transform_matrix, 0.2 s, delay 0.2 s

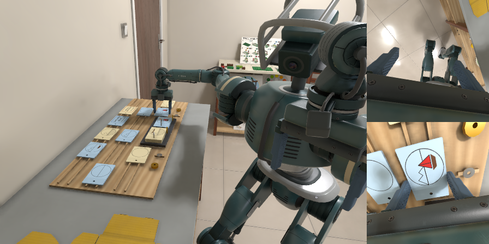R 56 -701 34, 1 1 -100, -72 69 0, 73. L 357 215 309, 0 0 -100, 0 -100 0, 110. Base. Camera 717 336 560, -55 -71 -43, -79 61 2
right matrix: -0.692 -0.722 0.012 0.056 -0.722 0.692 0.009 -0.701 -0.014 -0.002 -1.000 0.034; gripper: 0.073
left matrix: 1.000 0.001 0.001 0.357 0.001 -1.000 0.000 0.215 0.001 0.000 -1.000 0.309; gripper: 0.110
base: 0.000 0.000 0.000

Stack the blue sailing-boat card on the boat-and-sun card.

right matrix: -0.692 -0.722 0.012 0.077 -0.722 0.692 0.008 -0.668 -0.014 -0.003 -1.000 0.083; gripper: 0.063
left matrix: 1.000 0.001 0.000 0.357 0.001 -1.000 0.000 0.215 0.000 0.000 -1.000 0.309
